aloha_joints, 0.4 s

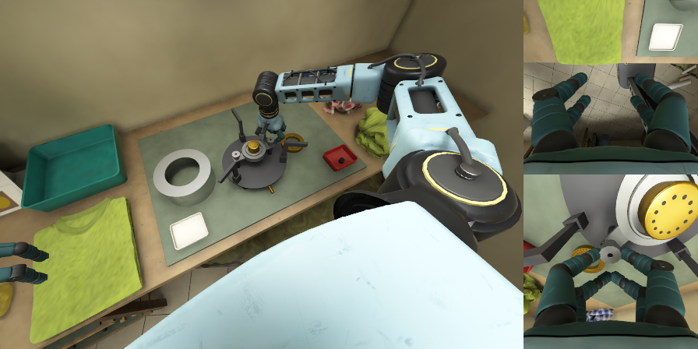R joints 81 60 -100 97 72 -77 3, 493 -341 131, 7 -18 -98, 79 61 -5, 21, tips 18 -19 131, 19 19 131, -19 6 127, -19 -5 126. L joints 98 84 -84 132 -79 98 -47, 346 294 313, 0 -3 -100, -11 -99 2, 62, tips 19 39 131, 19 -39 131, -19 -39 131, -19 39 131. Torso joints 780. Base. Head -34 59. Camera 110 -37 664, 43 -29 -86, -56 -83 0
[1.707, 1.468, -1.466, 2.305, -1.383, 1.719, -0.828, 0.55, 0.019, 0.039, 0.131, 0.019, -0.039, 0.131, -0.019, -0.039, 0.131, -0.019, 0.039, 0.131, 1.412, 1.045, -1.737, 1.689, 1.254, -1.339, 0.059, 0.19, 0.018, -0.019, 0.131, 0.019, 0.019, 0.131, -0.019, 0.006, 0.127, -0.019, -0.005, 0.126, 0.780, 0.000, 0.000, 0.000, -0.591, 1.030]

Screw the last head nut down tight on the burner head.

[1.710, 1.469, -1.464, 2.305, -1.380, 1.721, -0.828, 0.56, 0.019, 0.039, 0.131, 0.019, -0.038, 0.131, -0.019, -0.038, 0.131, -0.019, 0.039, 0.131, 1.385, 0.922, -1.689, 1.497, 1.397, -1.563, 1.057, 0.06, 0.019, -0.006, 0.127, 0.019, -0.001, 0.124, -0.019, 0.001, 0.125, -0.019, -0.001, 0.124, 0.779, 0.000, 0.000, 0.000, -0.591, 1.029]
